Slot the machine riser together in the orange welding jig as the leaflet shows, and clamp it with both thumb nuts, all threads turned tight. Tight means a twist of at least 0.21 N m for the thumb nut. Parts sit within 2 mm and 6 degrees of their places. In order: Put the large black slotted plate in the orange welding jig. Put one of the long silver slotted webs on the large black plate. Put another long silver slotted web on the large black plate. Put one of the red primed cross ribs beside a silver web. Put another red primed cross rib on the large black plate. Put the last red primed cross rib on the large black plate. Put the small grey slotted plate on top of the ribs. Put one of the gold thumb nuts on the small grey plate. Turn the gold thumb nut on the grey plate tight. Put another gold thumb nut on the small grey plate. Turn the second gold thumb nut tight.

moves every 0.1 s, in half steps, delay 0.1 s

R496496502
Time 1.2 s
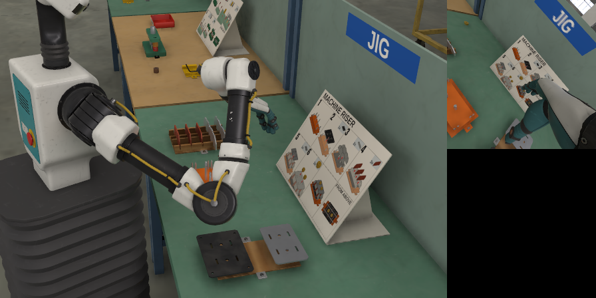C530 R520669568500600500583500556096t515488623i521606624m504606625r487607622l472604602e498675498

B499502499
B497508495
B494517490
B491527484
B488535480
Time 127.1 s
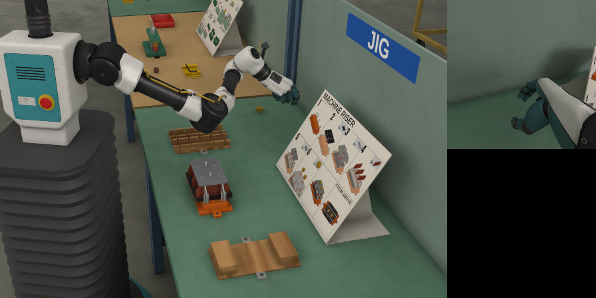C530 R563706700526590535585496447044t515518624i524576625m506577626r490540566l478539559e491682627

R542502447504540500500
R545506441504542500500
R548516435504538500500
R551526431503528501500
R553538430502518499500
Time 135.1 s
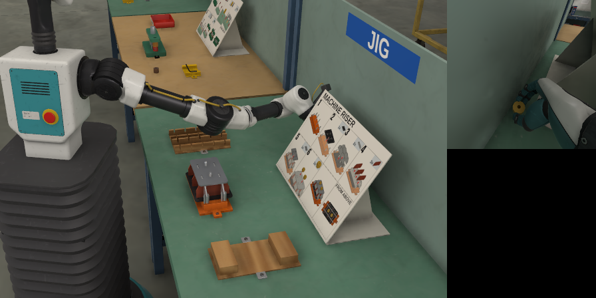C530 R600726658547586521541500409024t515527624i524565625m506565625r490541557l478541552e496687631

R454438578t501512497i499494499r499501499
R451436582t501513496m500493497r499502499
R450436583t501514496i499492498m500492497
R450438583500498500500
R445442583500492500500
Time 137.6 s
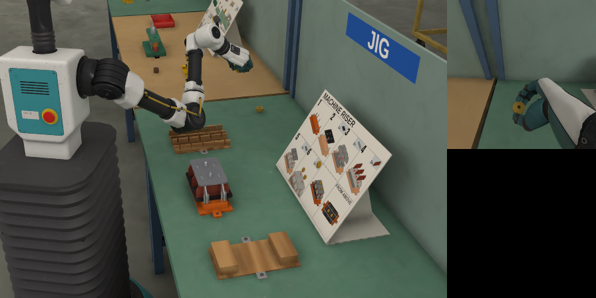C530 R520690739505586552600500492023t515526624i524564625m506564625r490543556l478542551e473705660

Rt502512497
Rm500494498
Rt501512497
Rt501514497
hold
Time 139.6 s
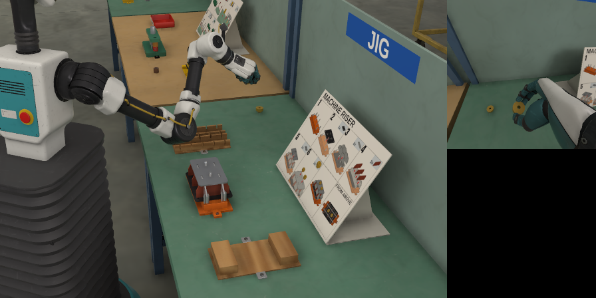C530 R527690703516585549595500470023t515526624i524564625m506564625r490543556l478542551e463705637

Rt502514497 B494538422
Rt501513497 B494540419
B494541416
Rt501512497 B494542413
B494541415
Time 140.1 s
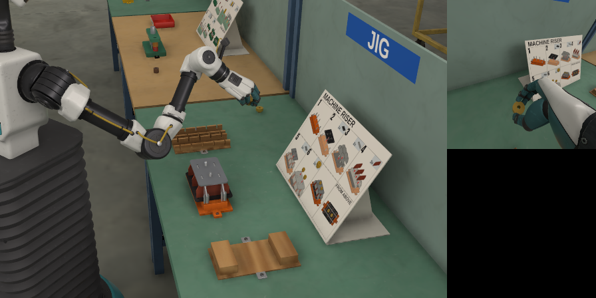C530 R523690657530585543582500443023t515526624i524564625m506564625r490543556l478542551e443705612

Ri499495499 B494541417
B494539421
B494537423
B494534428
Rt501511498m500494498 B495531435
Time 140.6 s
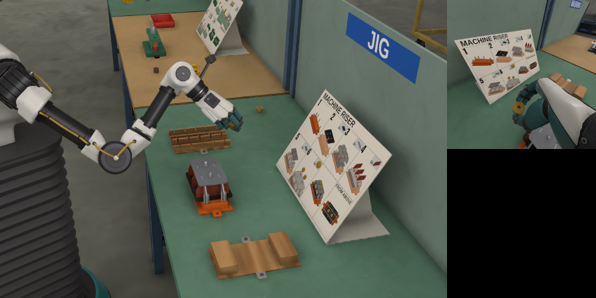C530 R509690618540585534565500424023t515526624i524564625m506564625r490543556l478542551e423705597

B495528443
B495525450
Rt501510498 B496520459
Ri499496499m500495498 B497515469
Rt501509498 B498510480
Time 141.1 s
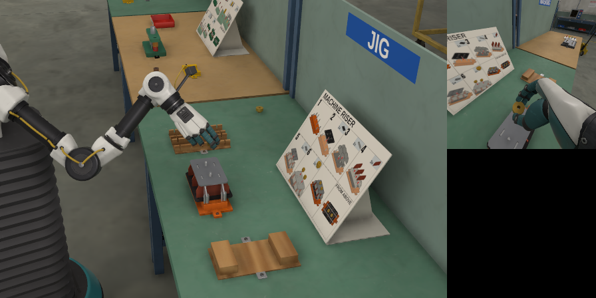C530 R492690593545585525549500413023t515526625i524564625m507564625r490543556l478542551e401704587

Rt501508498i499497499 B499505490
hold
hold
Rt501511498i500496499
Rt501514497i500494499m499493498
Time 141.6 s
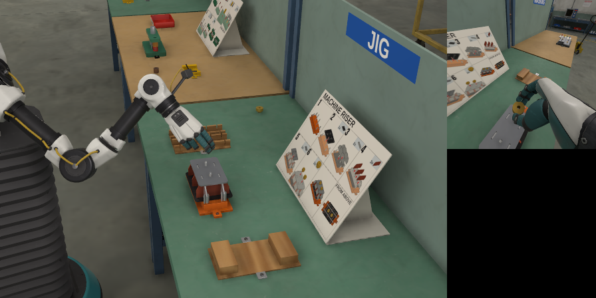C530 R491690590546586525548500412024t515525625i523565625m507564625r490543556l478542551e399705586

Rt501515496m499493497
Rt500512497
Rt500510497i499495498m500494497
Rt500509498
Ri499496499m500495498
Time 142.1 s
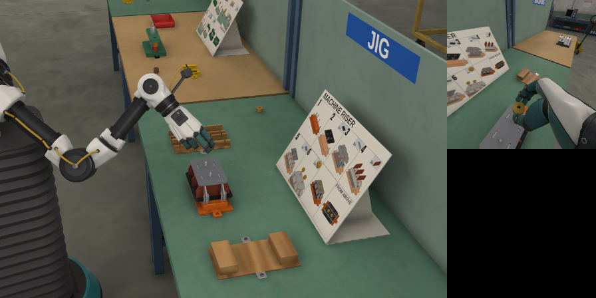C530 R491690590546585525548500412023t515526624i524564625m506564625r490543556l478542551e399705586

Rt501513497i499495499m500494498
R498502501500498500500t502515496m500493497
R502522504500494500500i499494498
R506546506500488500500
R509564509500484500500t501514497i499493498
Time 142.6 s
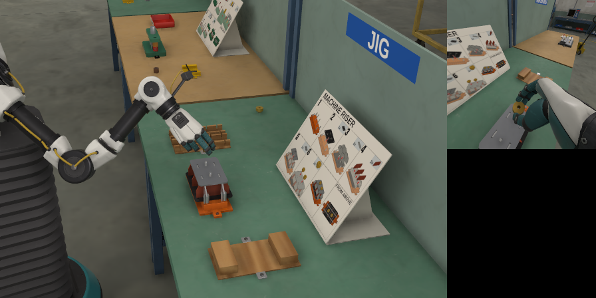C530 R492693591545586526550500414023t515526624i524564625m506564625r490543556l478542551e398705585

R508568507500484500500m500492497
R506560506500490500500
R502542504500494500500
R499520503
R496504502t501512497i499495499m499493498
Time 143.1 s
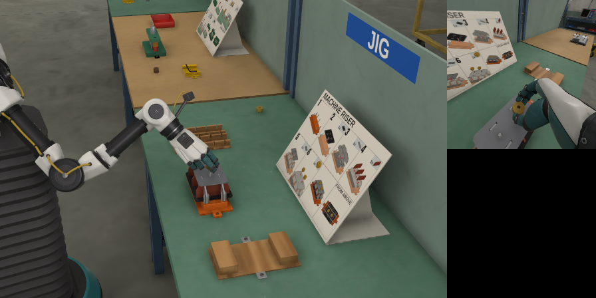C530 R494709592541586530559500419023t515526624i524564625m507564625r490543556l478542551e391710581

Rm499494498
Rt501511498
Rt501510498i499495499m500494498
R497498499
R497500499t501509498i499496499m500495498
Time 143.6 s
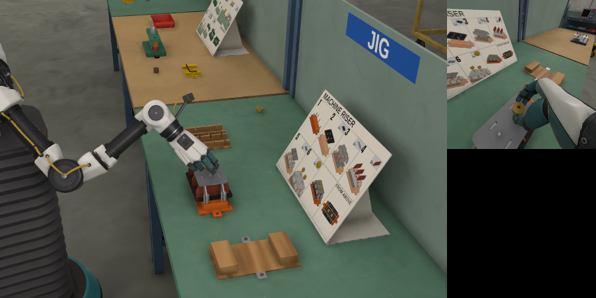C530 R494709592542586530559500419023t515526625i524564626m506564625r490543556l478542551e391711581

R497502499t501508498
R497502499i499497499m500496499
R498504501t501507499r500500501
R498506501t501510498i500496499m500495498
R496506502t501511498i500495499
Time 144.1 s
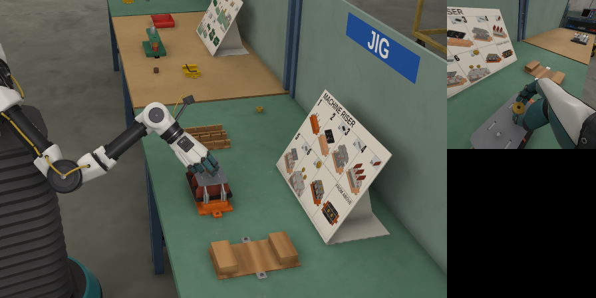C530 R494711592542586530559500419024t515525625i523564625m506564625r490543556l478542551e391711581

R496506502500502500500
R496502502500512500500t501510498r500500499
R497500504500526500500t501509498
R497496506500538500500t501508499i499497499m500496499
R497496506500542500500
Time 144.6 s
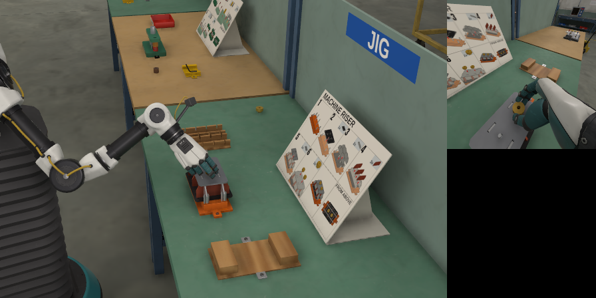C530 R494712592546586523545500411023t514525625i524564626m506564625r490543556l478542551e392713588

R497496506500540500500t502507499r500500501l501500501
R497496506499540498500t502506499i499498499m500496499l501499501
R497496506499542498500t502505499m500497499r500499502l501499502
R497496506500542500500r500499502l500499502
R498496505500542500500r500499503l500499502
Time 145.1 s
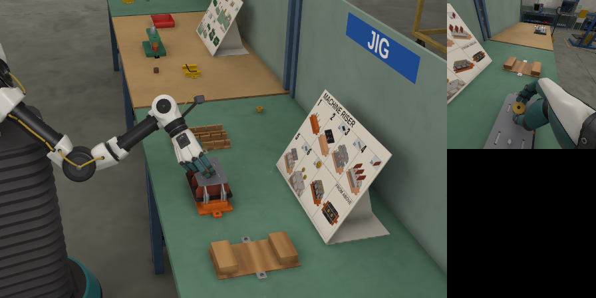C530 R493712592551586506511500401024t514526625i523565625m506565626r490542558l479541553e397712604

R498496505500540500500t502507498i500497499m500496498
R498496505500530500500t502509498i500496499m500495498r500501500
Rt502510498i500495499m500494498r500501498l500501499
Rt503513497i499493498m500492497
Rt503514497i499492498m500491497r500501497l501501498
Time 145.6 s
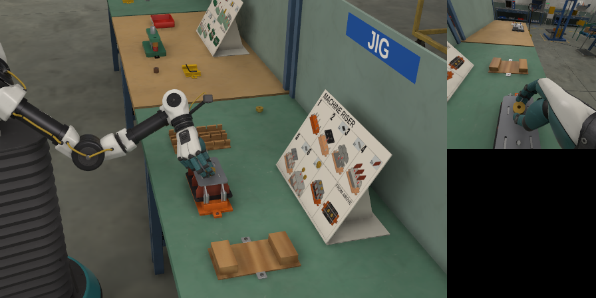C530 R493713592551586495490500400023t514527624i524565625m507565625r490542558l478541553e400709611

Rl500501498
Rt502509498i499495499m500494498r500500499l500500499
R498496501499500503500t500502500i500499500m500499500r500499501l500500501
R501496502500500509500t500498500i500502500m500502500
R503496501502500520500t500496500i500504500m500504500
R504496500503500530500
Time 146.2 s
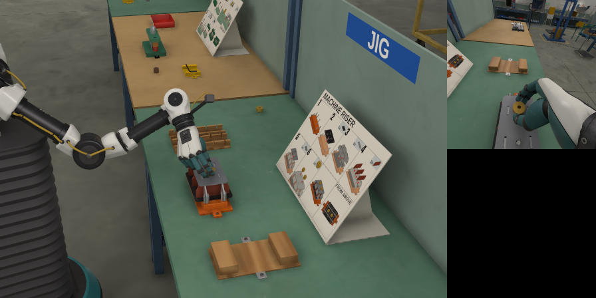C530 R494713592545589496490500400027t514525625i524567626m507567625r490542558l478541553e403706612

R504494500503500535500
R503494501504500537500t501500500i500502500m500502500r500500502l500500502
R503494501504500537500r500499505l501498503
R503494501504500537500l500499502
R503494501503500535500r500500503l500500502
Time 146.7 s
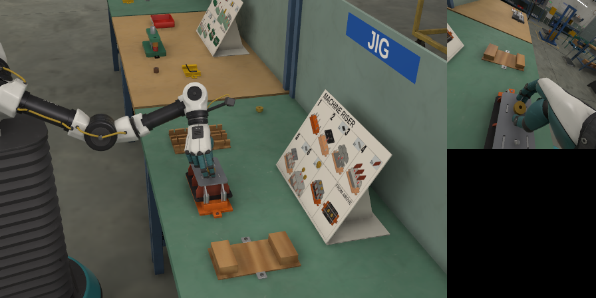C530 R494713592515599499490500400032t515523624i524570626m507570625r490541562l479540555e412690617

R503496501503494530500r500500502l500500502
R500496500502474520500r500500502
R496496500499452507500l500500502
R496496500500440500500r500500502l500500502
R496496500501428497500r500499501
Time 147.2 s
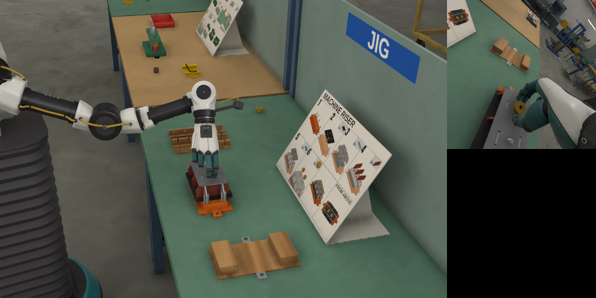C530 R494713592500600500518500402032t515523625i524570626m507570625r490541565l478540558e413689616

R497496499502410499500r500499501
R497498499500398500500l501499501
R497496499499394498500
R496496502501392497500
R496494502502394499500
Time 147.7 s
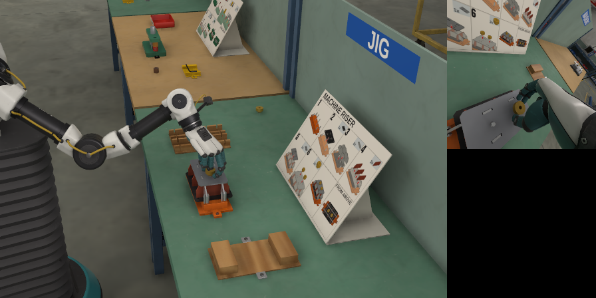C530 R494713592500600500586500450032t515523625i524570626m507570625r490540566l479539560e403704597

R498494501502392499500
R498496501502394499500
R498496501502396499500
R497496499503396501500
R497494499503400501500
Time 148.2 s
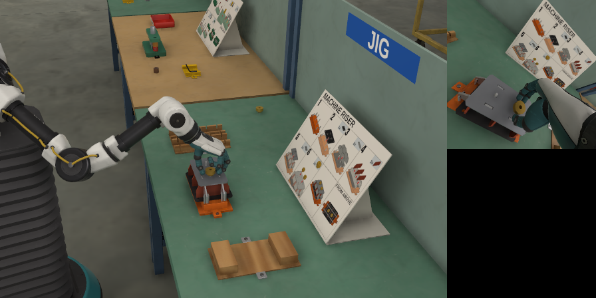C530 R494713592500600499592501540032t515523625i524570626m507570625r490540566l479539560e400697577

R498494501504404498500
R498494501504414498500
R498494501502432499500
R496494502500452500500
R496494502500462500500
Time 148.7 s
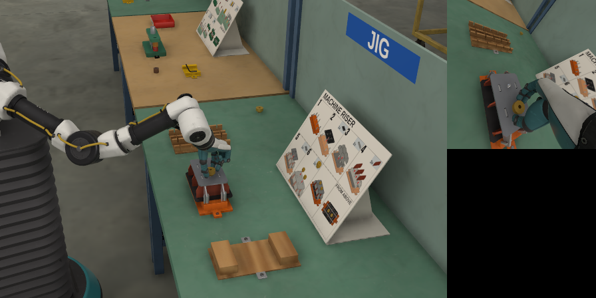C530 R495713592500600500550500587032t515523625i524570626m507570625r490540566l479539560e408687580

R496494500500464500500
R496496500500462500500
R495496503499470498500
R493494504499484498500
hold
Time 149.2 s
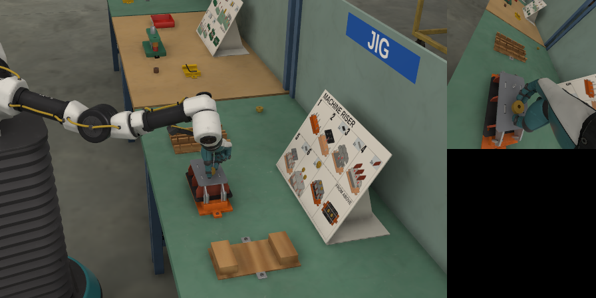C530 R495713592500600501522499597032t515523625i524570626m507570625r490540566l479539560e416672589

hold
R494496501500500500500
hold
hold
R492494502500504500500t500506500i500495500m499495500
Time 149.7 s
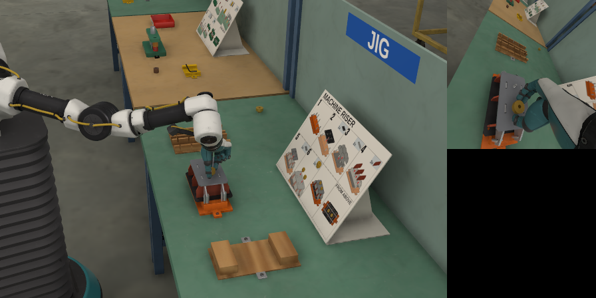C530 R495713592500600500522500598032t515523625i524570626m507570625r490540566l479539560e417671590

R492494502500510500500
R491496500500526500500t500502500i499499500m500499500
R494496501500542500500t501505498i499498499m500499499r500500499l500500499
R492498502500548500500t502510497i499496498m500497498r500500497l500500497
R495496503500550500500t502513496i499493498m500495498l501500497
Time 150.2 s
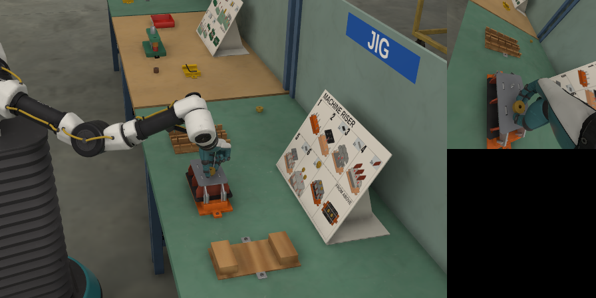C530 R494713592500600500545500589025t514527624i524567625m506567625r490540565l479539558e410685582

R496496502500562500500m500495498r500500497
R497496504500580500500t502512497m500494498r500500497l501501497
R496496502500592500500
R496496502500600500500r500500497
R497496504500606500500t503512497r500500497l500500498
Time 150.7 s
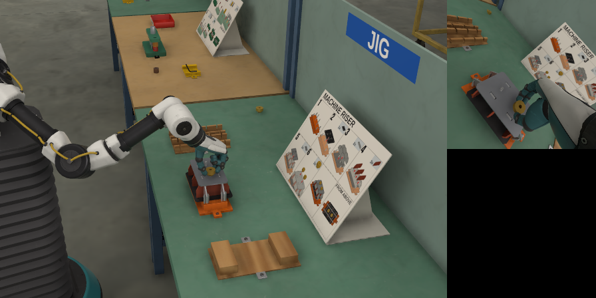C530 R494713592500600500588500547023t514528624i524566625m506566624r490540561l479540555e401695575

R497496504500608500500
R499496503500610500500r500501497l500500498
R498496501500610500500
R498496501498610501500
R498496501499608503500t503513497r499501499l500501499
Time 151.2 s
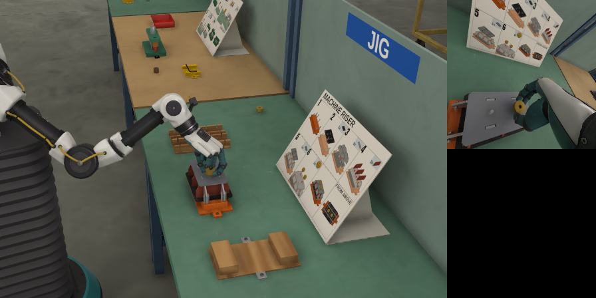C530 R494713592501600501590500456023t514528624i524566625m506566624r491541557l479540552e401704592

R496496502497608504500
R496496502497608504500
R497496504496598502500r500502499l500501499
R496496502498578501500
R496494502498562501500
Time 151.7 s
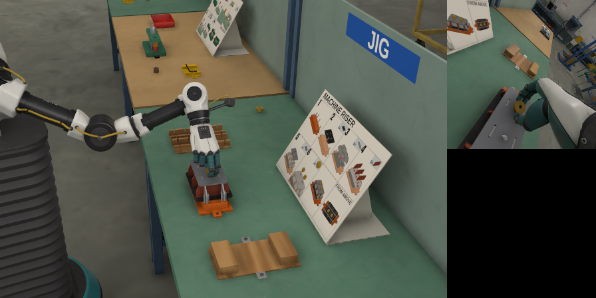C530 R494713592501600500516500401023t513528624i524565625m506566624r490543556l478542551e413690616

R496494500501556502500
R496496502501546502500
R496494502500526500500
hold
R496496500
